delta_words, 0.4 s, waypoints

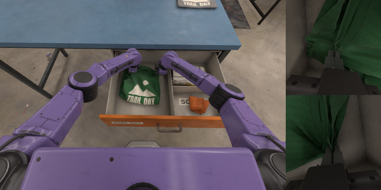R 103 712 543, -21 93 30, 8 -29 95, 7. L -70 711 559, -8 95 31, -5 31 -95, 3. Base. Head 0 63. Camera 1346, 0 89 45, 100 0 0

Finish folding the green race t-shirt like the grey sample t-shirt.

R down 2 near 37 tipnear 6 tipright 5 close 1 L left 2 down 4 near 37 tipnear 7 ccw 1 tipleft 1 close 1 B500500500
